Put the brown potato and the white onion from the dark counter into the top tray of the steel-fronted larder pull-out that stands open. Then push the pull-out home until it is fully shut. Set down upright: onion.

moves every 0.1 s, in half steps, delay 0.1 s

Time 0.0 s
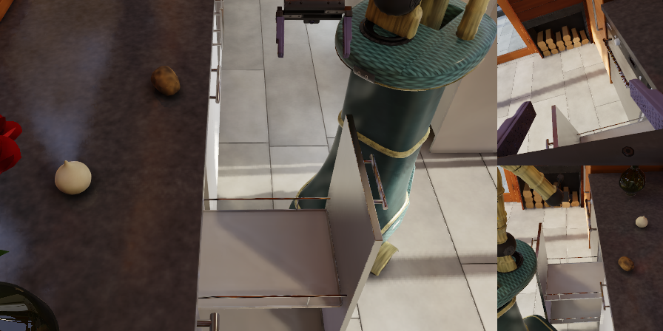C548 R530626435498550413400503504110e579538510

hold
R500504500
R500518500e500518500
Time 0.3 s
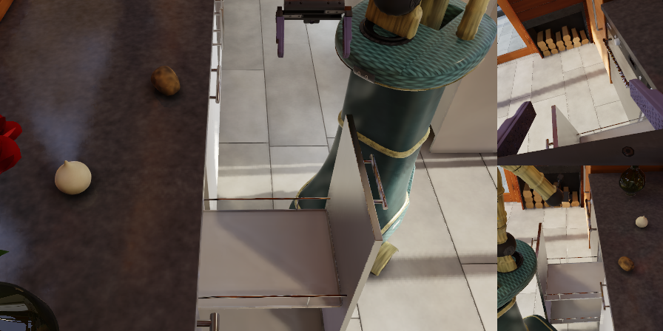C548 R530626435498550413400503504110e579538510

R500534500e502536501
R500546500e498544499
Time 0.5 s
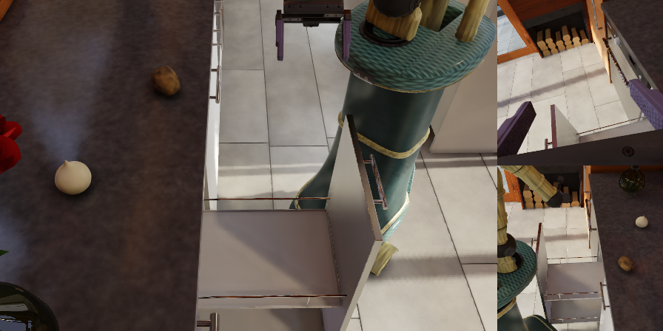C548 R530629435498550413400503504110e578540509

R500550500e494542495
R500550500e494542495
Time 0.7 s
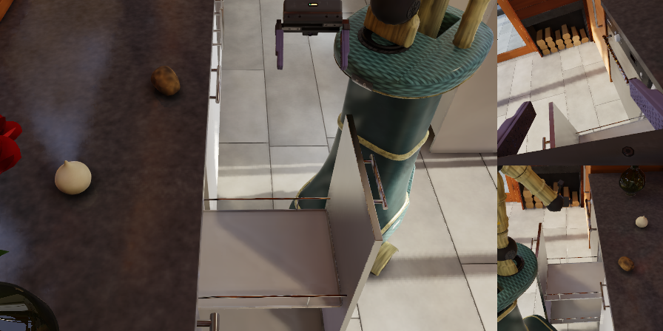C548 R530634435498550413400503504110e578544509

R502542501e500540500
R499536502e504540502
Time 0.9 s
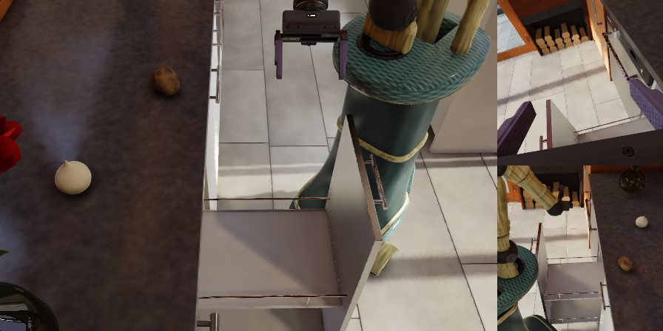C548 R530639435498550413400503504110e577549508

R500532500e506540505
R501522498e511534510
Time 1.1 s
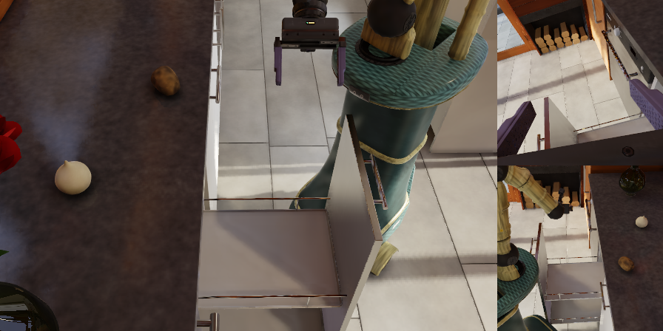C548 R530643435498550413400503504110e577554508

hold
hold
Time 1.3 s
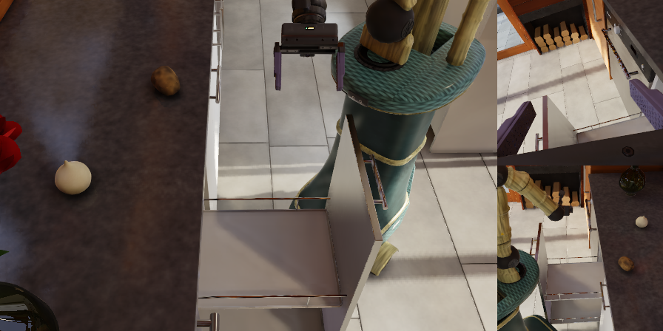C548 R530645435498550413400503504110e579558509

hold
hold
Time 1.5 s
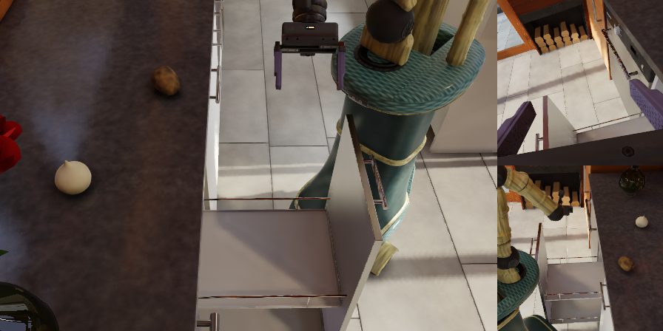C548 R530645435498550413400503504110e579558510

hold
R492504507504504497500
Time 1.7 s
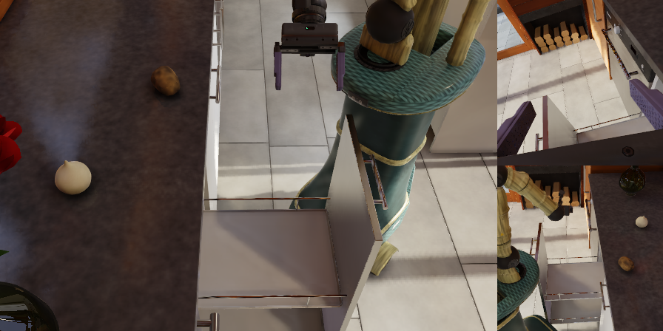C548 R530645435498550413400503504110e579558510

R482508516509510495500
R468512525514518493500
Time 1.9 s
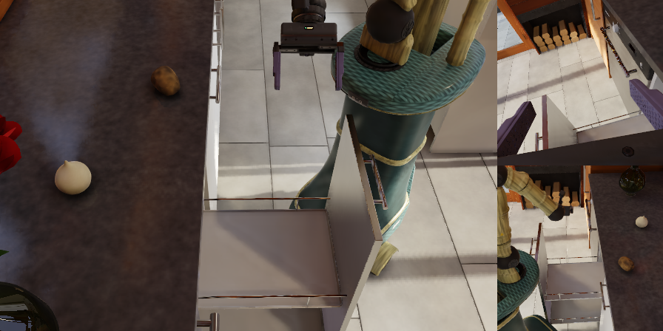C548 R529646436497551414400504506110e579558510

R460516532517524492500
R453520538520526492500
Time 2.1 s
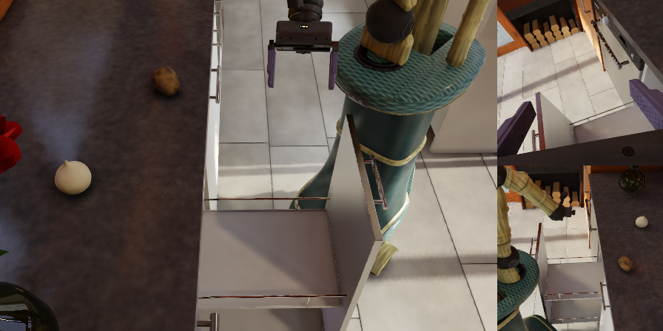C548 R526647439492556418401506514110e579558510

R450522540520528490500
R450522540520532490500
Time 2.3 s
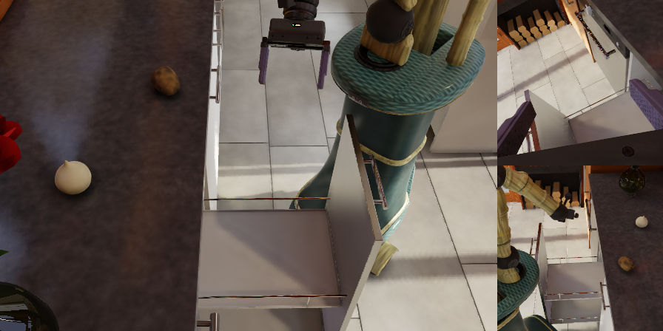C548 R522649442488561422403508521110e580558511

R450522540520534492500
R450520540519532493500
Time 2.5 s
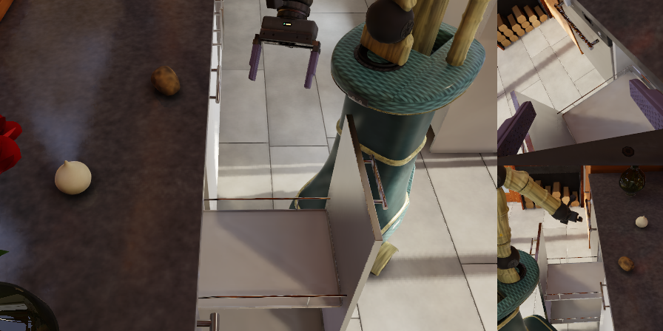C548 R515652448480569430408510537110e579558511

R449520542518532495500
R448522544517534497500
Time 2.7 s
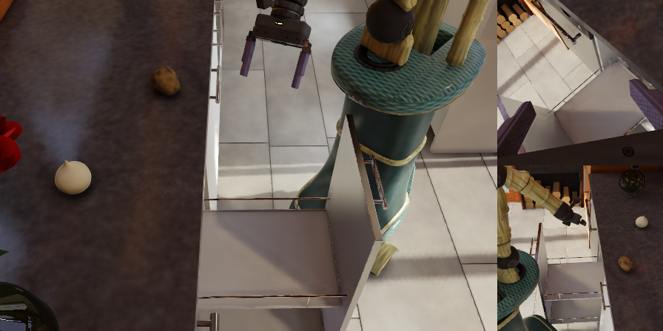C548 R509654452474574438413510548110e579558511

R449520542514536498500
R448518544513536500500
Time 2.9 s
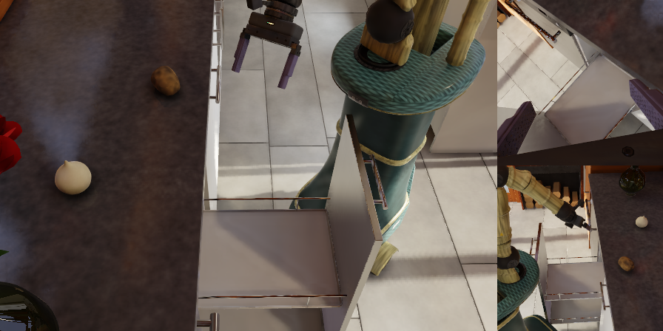C548 R504657457467578446420507560110e578558510

R448520544513536500500
R448520544513536502500
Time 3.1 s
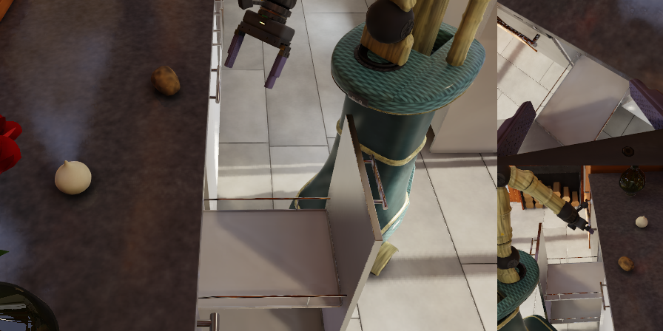C548 R498659462461580455429505570110e576558509

R446518543511536505500
R445518545508536506500
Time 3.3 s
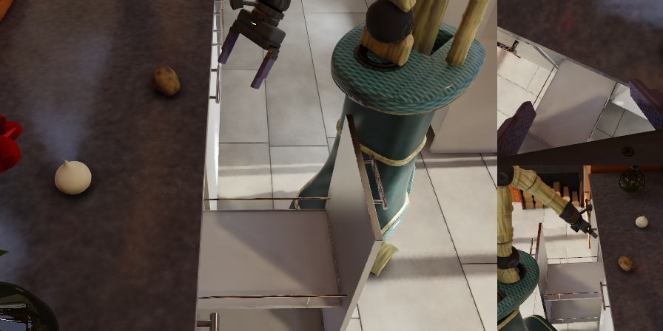C548 R493661467455582464439501579110e574559507

R447518546506536507500
R461514535504528506500
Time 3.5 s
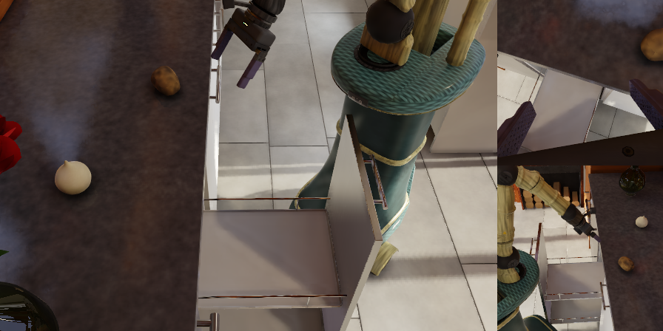C548 R486663472449581473450497587110e571559504

R475508524503518504500e478504505
R487506523503512504500e477502520
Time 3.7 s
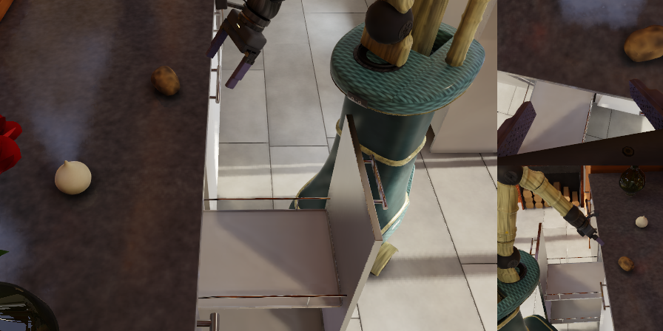C548 R482665475445581479459495591110e568560503

R484504519501512503500e477502525
R480504510500510504500
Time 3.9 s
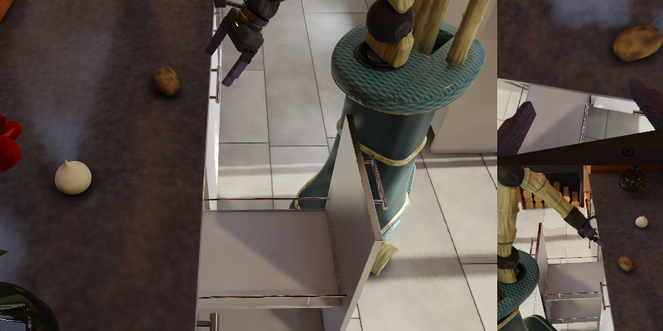C548 R481665478443580482462494593110e565560505

R478506509500512504500
R468510525500520509500
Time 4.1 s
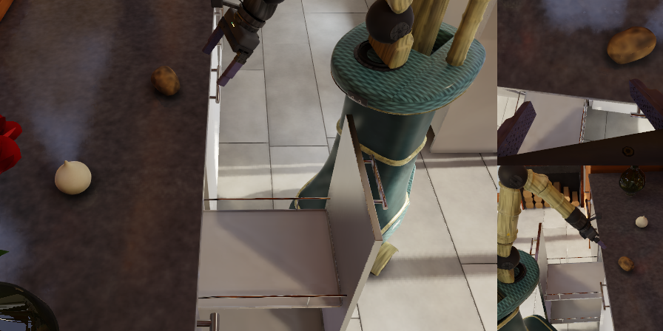C548 R478666479441580485467493594110e563561507

R454512540498528514500
R440516547494532517500
